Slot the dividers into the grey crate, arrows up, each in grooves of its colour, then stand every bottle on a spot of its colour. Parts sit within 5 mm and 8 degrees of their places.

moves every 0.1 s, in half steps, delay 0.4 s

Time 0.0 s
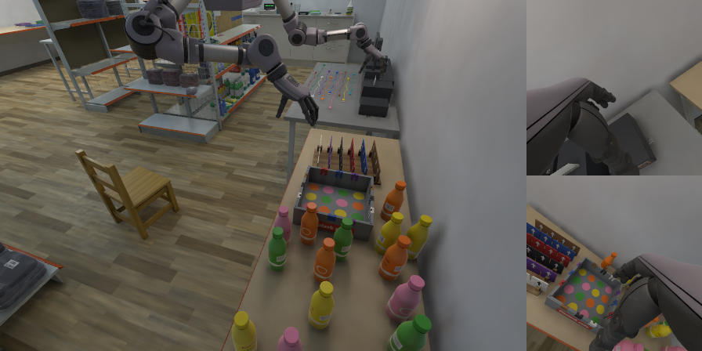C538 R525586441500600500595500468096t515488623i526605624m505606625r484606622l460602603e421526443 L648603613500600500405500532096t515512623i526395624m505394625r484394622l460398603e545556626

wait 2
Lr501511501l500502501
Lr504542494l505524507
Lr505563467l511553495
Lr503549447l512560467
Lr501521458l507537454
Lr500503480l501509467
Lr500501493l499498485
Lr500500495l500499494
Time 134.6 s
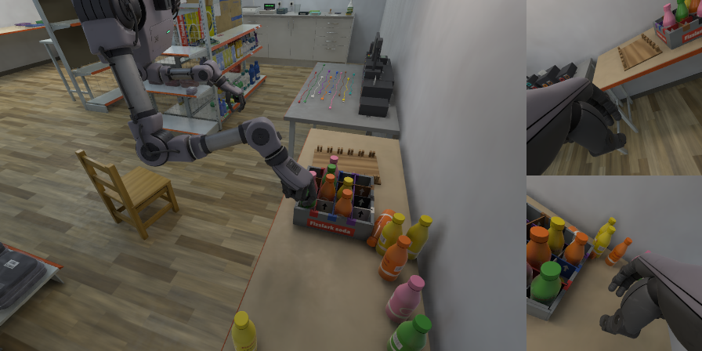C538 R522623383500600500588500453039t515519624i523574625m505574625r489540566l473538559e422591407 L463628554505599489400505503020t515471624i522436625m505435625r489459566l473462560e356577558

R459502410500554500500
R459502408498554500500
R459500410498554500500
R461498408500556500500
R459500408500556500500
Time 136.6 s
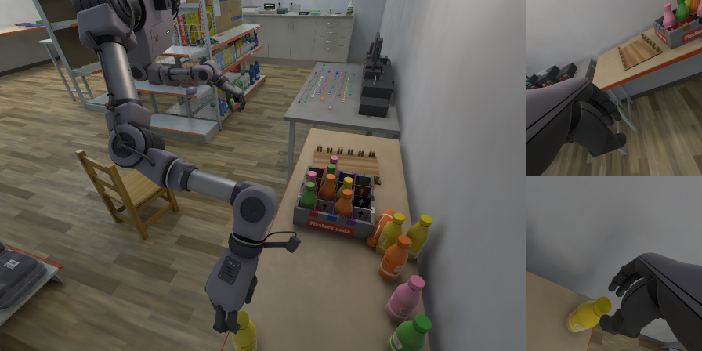C538 R487626307500600501452500412039t515519624i523574625m505574625r489540566l473538559e428570372 L463628554505599489400505503020t515471624i522436625m505435625r489459566l473462560e356577558

R502536500i500496500m500495500
R500524502t500504500i500495500m500495500
Rt500503500i500495500m500495500
Rt500503500i500495500m500494500
Rt500503500i500495500m500494500
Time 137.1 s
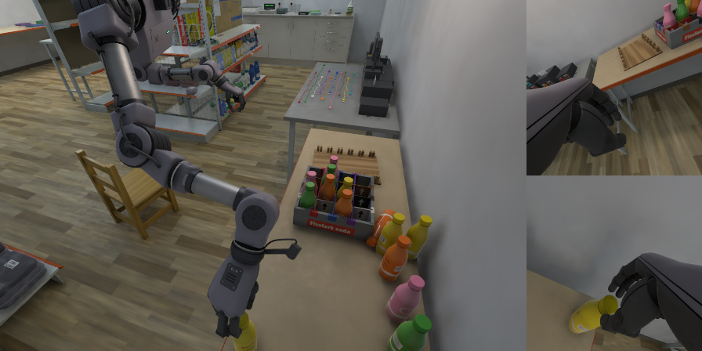C538 R487632306500600500452500412034t515522624i523571625m505571625r489540566l473538559e431571374 L463628554505599489400505503020t515471624i522436625m505435625r489459566l473462560e356577558

R500500500t500499500i500495500m500499499
Rt501511498i500496499m500495498r500500499
Rt502524493i499491497m500490495r500500497l500500498
Rt503529491i499489496m500488495
R500498500t502521494i499490497m500490496r500500497l500500497
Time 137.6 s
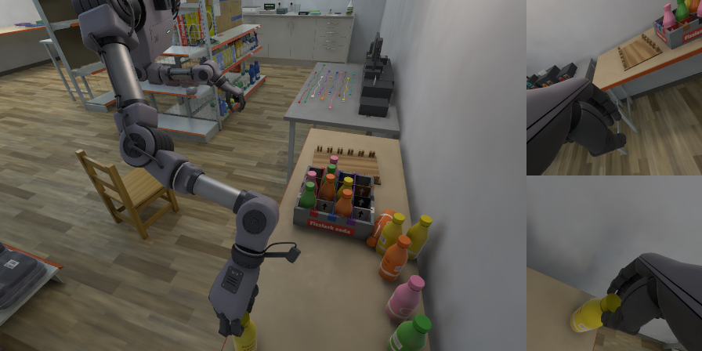C538 R487634307500600500452500412025t515524624i522565626m505564626r489540566l473538559e432572375 L463628554505599489400505503020t515471624i522436625m505435625r489459566l473462560e356577558

R502488500m500489496r500500497
R502474502l500500498
R509442510500498500500t503522493i499489496m500489495r500500497l500500498
R515412521500494500500t503525491i499487495m500487494l500500498
R529400544500490500500t503528489i499486495m500486493r500501497l500501498
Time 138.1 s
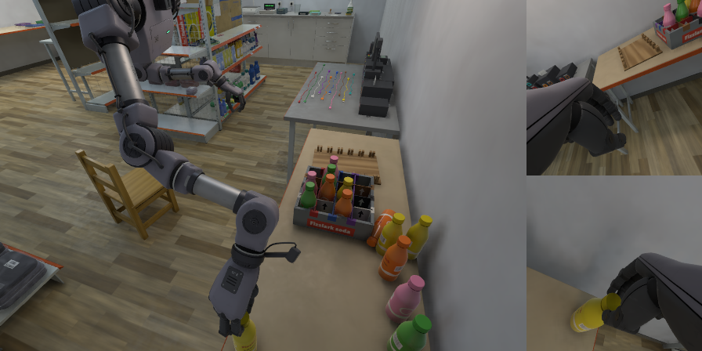C538 R487634307500600500452500412022t515527624i522564625m505564625r489540562l473538556e432572375 L463628554505599489400505503020t515471624i522436625m505435625r489459566l473462560e356577558

R544404568502486500500t503530489i499485495l500501498
R557420589502482500500m500485494r500501498l500501498
R566436600502480500500r500501499
R568454608502478500500
R571466610500478500500m500485493r500502499l500501499
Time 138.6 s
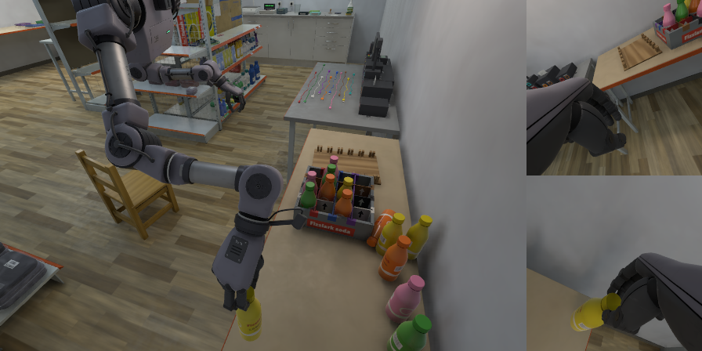C538 R492615313500600499457499410021t515527624i522564625m505564625r488541558l473538553e427570371 L463628553505599489400505503020t515471624i522436625m505435625r489459566l473462560e356577558

R573478612500478500500
R575486616500476500500
R573492616500476500500
R573496614500476500500
R573498614502476500500
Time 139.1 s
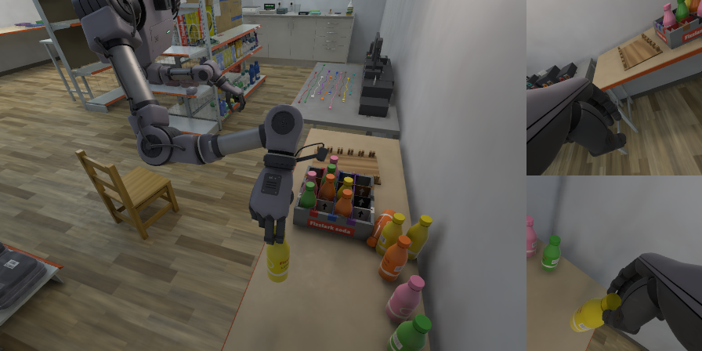C538 R509602340500600500474500403021t514527624i522564625m505564625r488543556l472539551e437576383 L463628554505599489400505503020t515471624i522436625m505435625r489459566l473462560e356577558

R573500612502478500500
R573500612500478500500
R571500612500478500500
R571502610500478500500
R568506606500478500500
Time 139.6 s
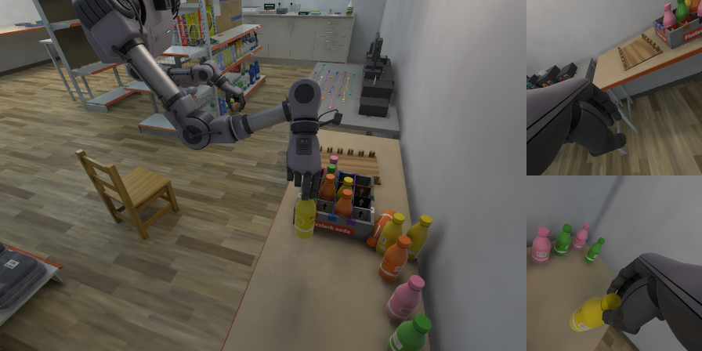C538 R528600371500600500496500400021t514527624i522564625m505564625r488543556l472540551e453580410 L463628554505599489400505503020t515471624i522436625m505435625r489459566l473462560e356577558

R555512587500482498500
R535514558502488498500
R518510527
Rt505529488l500501500
hold
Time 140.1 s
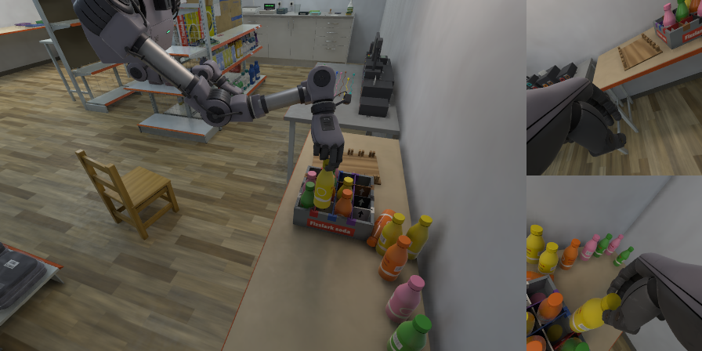C538 R547602400499600500516500401021t514527624i522564625m505564625r488543556l472540551e464574433 L463628554505599489400505503020t515471624i522436625m505435625r489459566l473462560e356577558

R500498498
hold
hold
R502516498
R504536496500500502500
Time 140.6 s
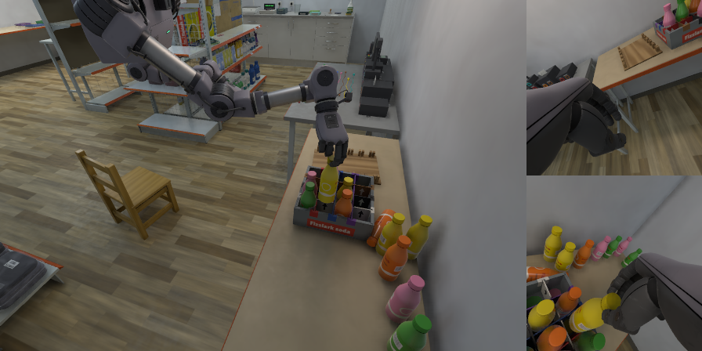C538 R550603406500600500519500402021t515528624i522564625m505564625r488543556l472541551e466571438 L463628554505599489400505503020t515471624i522436625m505435625r489459566l473462560e356577558

R502564496
R502584498t502528489
R498598500
R498592500
R500570500
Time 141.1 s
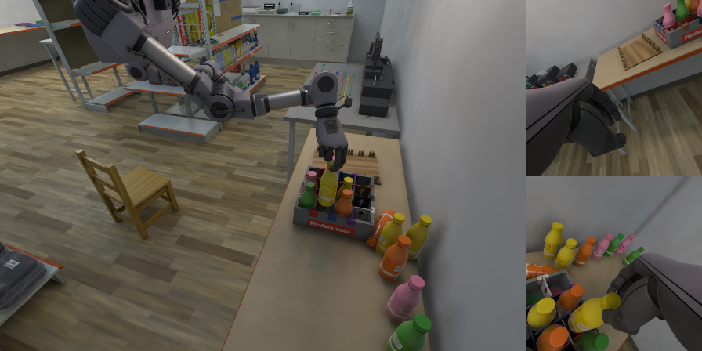C538 R551609405499600500519501402021t516528623i522564625m505564625r488543556l472541551e466572438 L463628554505599489400505503020t515471624i522436625m505435625r489459566l473462560e356577558

R502542500
R502518500
hold
hold
hold
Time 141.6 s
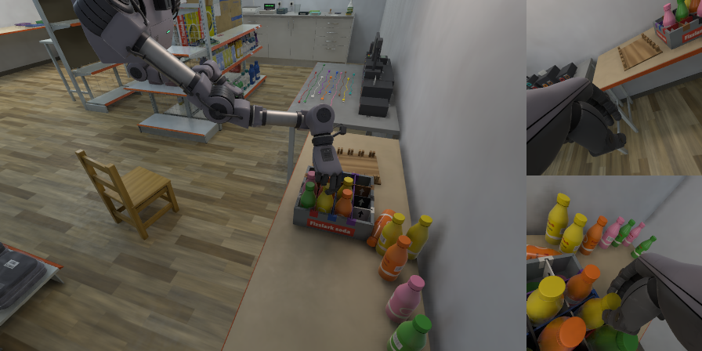C538 R551631405499600500519501402021t515528623i522564625m505564625r488543556l472541551e465572437 L463628554505599489400505503020t515471624i522436625m505435625r489459566l473462560e356577558

hold
hold
R500500500
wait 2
Rt501515496i499492498m500492497
R500496500t500501500i500499500m500499500
Rt500499500i500501500m500501500
hold
Rt500500499i500501500m500501500
Ri500501500
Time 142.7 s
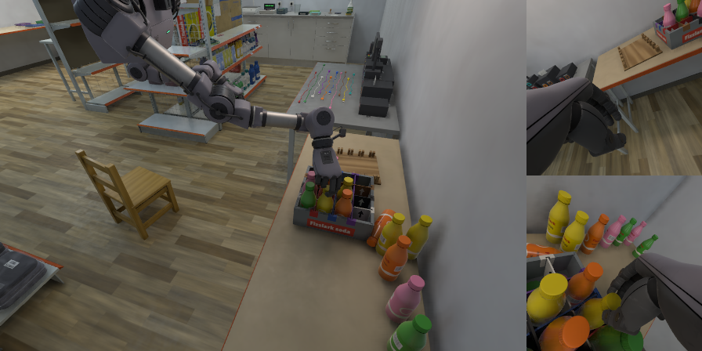C538 R551632405499600500519501402022t515527624i522565625m505564625r488543556l472541551e466572436 L463628554505599489400505503020t515471624i522436625m505435625r489459566l473462560e356577558

Rt500496500i500505500m500505500
Rt500493500i501508499m500508499r500498504l500498504
Rt501494501i501506500r500499505l500499504
Rt500498501m500504500r500499505l500499504
Rr500499505l500499504
R500490500r500499505l500499504
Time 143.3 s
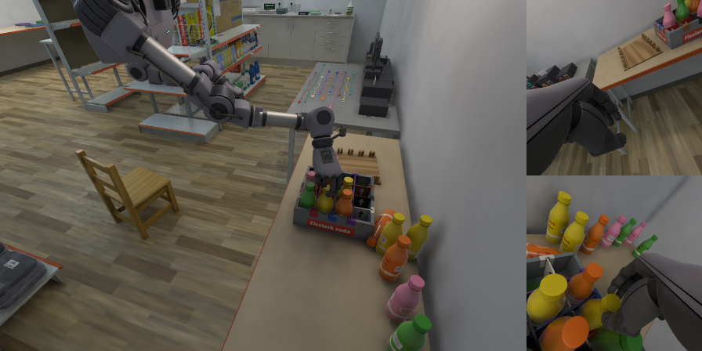C538 R551632405499600500519501402031t515523624i522569626m505568626r488543556l472541551e465572436 L463628554505599489400505503020t515471624i522436625m505435625r489459566l473462560e356577558

R500470500t500501500r500499504l500499503
R500458500r500499502
R500454500r500499501
R500468500
R500484500
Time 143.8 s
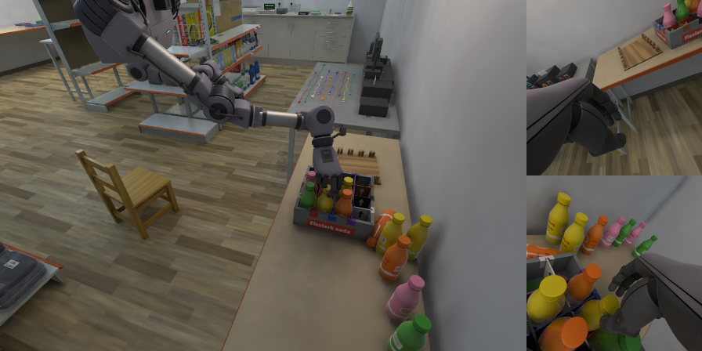C538 R551630405499600500519501402040t515519625i523574626m505574625r489541564l473538558e465572436 L463628554505599489400505503020t515471624i522436625m505435625r489459566l473462560e356577558

hold
hold
hold
B502498504
B506491516
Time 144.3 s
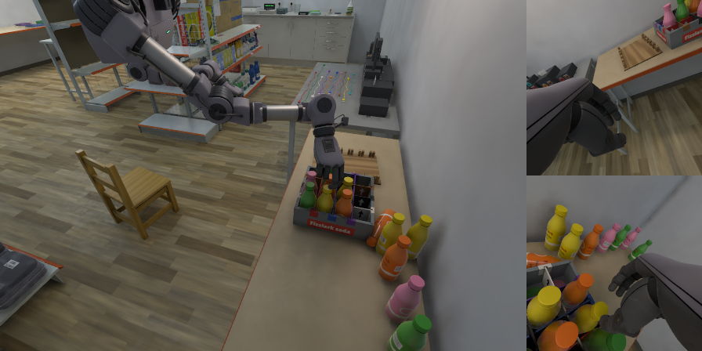C538 R551622405499600500519501402039t515519624i523574626m505574625r489540566l473538559e465573437 L463628554505599489400505503020t515471624i522436625m505435625r489459566l473462560e356577558

B512482533
B518474549
B523468561
B526465567
B527464569
B525466565
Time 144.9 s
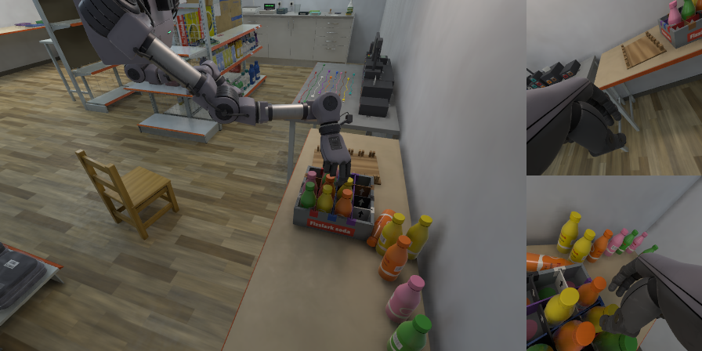C538 R559623410499600500526501403039t515519624i523574626m505574625r489540566l473538559e469573437 L462628553505599489400505497020t515471624i522436625m505435625r489459566l473462560e355577553

B521472555
B516479542
B509488525
hold
hold
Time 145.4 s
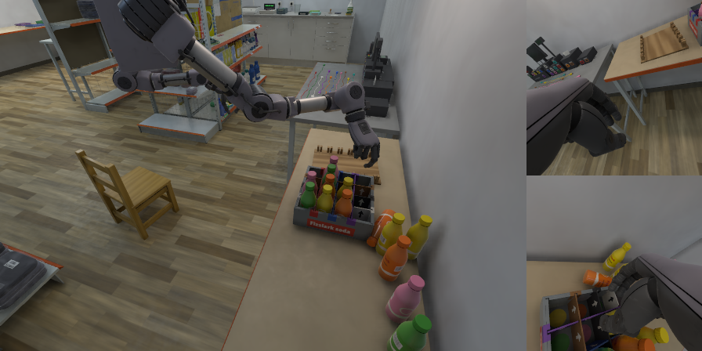C538 R587622434499600500548500412039t515519624i523574626m505574625r489540566l473538559e493573438 L458628549508599491404505473020t515471624i522436625m505435625r489459566l473462560e354577524

hold
hold
hold
hold
R505500486498490502500
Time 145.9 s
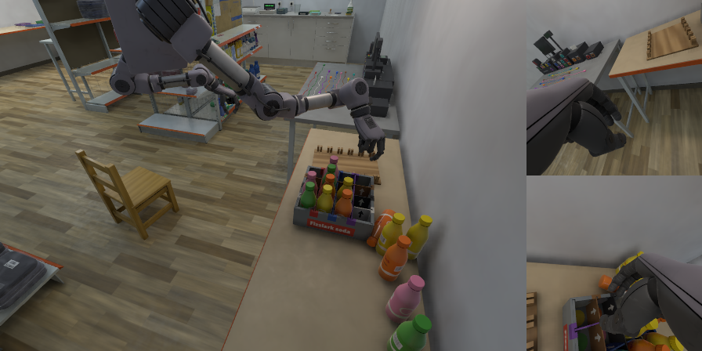C538 R592623441499600500553501415039t515519624i523574626m505574625r489540566l473538559e501573440 L457628549508599492406505467020t515471624i522436625m505435625r489459566l473462560e356577514

R510500467496478504500
R515500453494466506500
R519500447494458506500
R521500443492454506500
R519500441492452506500
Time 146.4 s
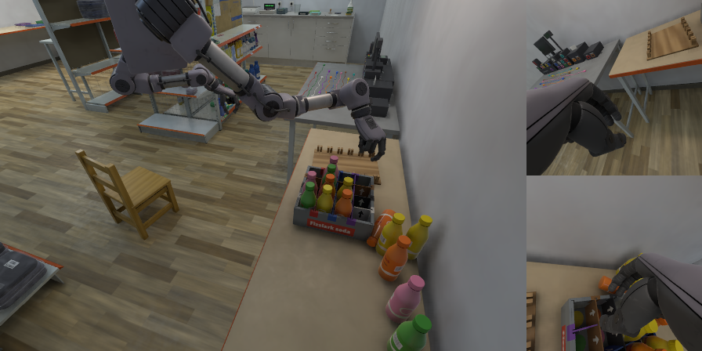C538 R593622439498600499558500418039t515519624i523574626m505574625r489540566l473538559e500573440 L457628549508599492406505467020t515471624i522436625m505435625r489459566l473462560e355577514

R519500443492452504500
R519500445492454504500
R517502445490454505500
R519500443490452503500
R517502441490452501500
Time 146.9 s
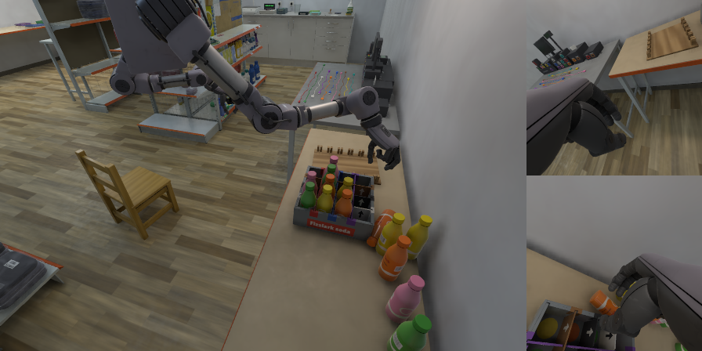C538 R598622425494599491585501447039t515519624i523574626m505574625r489540566l473538559e500577428 L457628549508599491406505467020t515471624i522436625m505435625r489459566l473462560e355577514

R517500441490454501500
R517502443490454501500
R517502443490454499500
R517502443490452499500
R515502443490454499500
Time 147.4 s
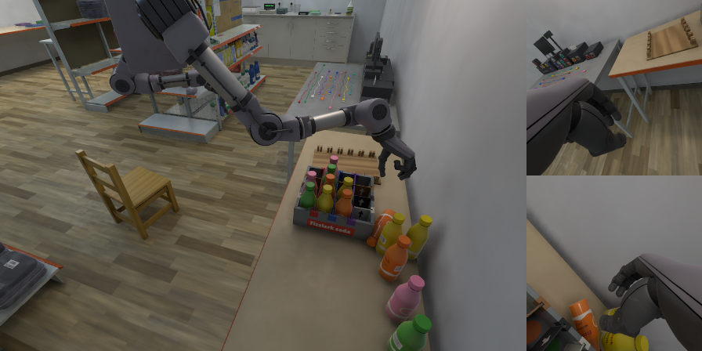C538 R603623409497598480599500487039t515519624i523574626m505574625r489540566l473538559e499580414 L457628549508599491406505467020t515471624i522436625m505435625r489459566l473462560e355577514

R517502443490454497500
R517504441490452495500
R515504441490454495500
R515506441492454494500
R515508443494454494500
